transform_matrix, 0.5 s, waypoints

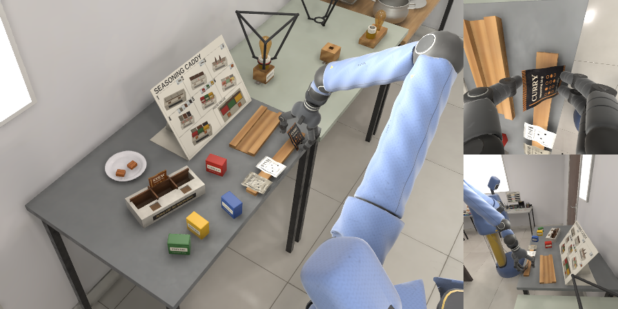R 228 -992 34, 25 -11 -96, -89 37 -27, 70, tips 0 -46 176, 15 46 178, -15 46 178. Base. Camera 217 375 1333, 12 -68 -72, -98 -18 0
matrix: -0.389 -0.886 0.252 0.228 -0.921 0.374 -0.106 -0.992 -0.001 -0.274 -0.962 0.034; gripper: 0.070; thumb: 0.000 -0.046 0.176; index: 0.015 0.046 0.178; middle: -0.015 0.046 0.178
base: 0.000 0.000 0.000

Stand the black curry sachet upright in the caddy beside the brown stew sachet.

matrix: -0.388 -0.875 0.289 0.224 -0.922 0.369 -0.120 -0.990 -0.002 -0.313 -0.950 0.033; gripper: 0.050; thumb: 0.000 -0.035 0.175; index: 0.015 0.036 0.177; middle: -0.015 0.036 0.177
